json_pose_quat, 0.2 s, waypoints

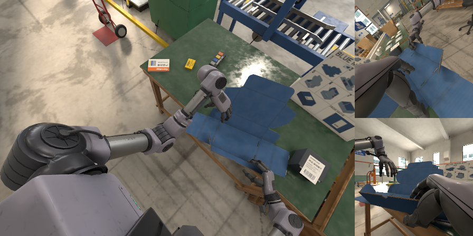R 479 -184 868, 7 81 -59, 79 32 53, 42, tips 15 11 124, 22 68 126, 5 67 125, -13 68 122, -34 76 109. L 530 114 948, -1 0 -100, -11 99 0, 96, tips 15 12 123, 26 -104 125, 5 -106 126, -16 -106 122, -40 -102 103. Base. Camera 198 41 1597, 25 27 -93, 73 -68 0
{"right": {"position": [0.479, -0.184, 0.868], "rotation": [0.169, -0.406, -0.793, -0.421], "gripper": 0.042, "thumb": [0.015, 0.011, 0.124], "index": [0.022, 0.068, 0.126], "middle": [0.005, 0.067, 0.125], "ring": [-0.013, 0.068, 0.122], "little": [-0.034, 0.076, 0.109]}, "left": {"position": [0.530, 0.114, 0.948], "rotation": [0.004, 0.054, -0.999, 0.001], "gripper": 0.096, "thumb": [0.015, 0.012, 0.123], "index": [0.026, -0.104, 0.125], "middle": [0.005, -0.106, 0.126], "ring": [-0.016, -0.106, 0.122], "little": [-0.040, -0.102, 0.103]}, "base": [0.000, 0.000, 0.000]}

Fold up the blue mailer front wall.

{"right": {"position": [0.478, -0.185, 0.868], "rotation": [0.168, -0.407, -0.793, -0.420], "gripper": 0.032, "thumb": [0.015, 0.017, 0.124], "index": [0.021, 0.063, 0.126], "middle": [0.005, 0.062, 0.125], "ring": [-0.013, 0.063, 0.122], "little": [-0.033, 0.071, 0.109]}, "left": {"position": [0.530, 0.115, 0.949], "rotation": [0.003, 0.054, -0.999, 0.001], "index": [0.026, -0.106, 0.125], "middle": [0.005, -0.107, 0.126], "ring": [-0.016, -0.107, 0.122], "little": [-0.040, -0.103, 0.103]}}
